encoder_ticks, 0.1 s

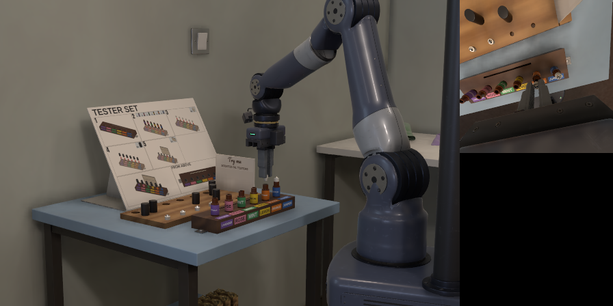R joints 34 26 90 0 63 -15, 411 -235 905, 1 0 -100, -33 -94 0, 12. Torso joints 410. Base. Camera -87 1387 1240, 34 -93 -16, -94 -35 0
2435,2345,3075,2052,2768,1880,12,410,0,0,2048

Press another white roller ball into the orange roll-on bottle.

2435,2351,3080,2052,2757,1881,0,410,0,0,2048
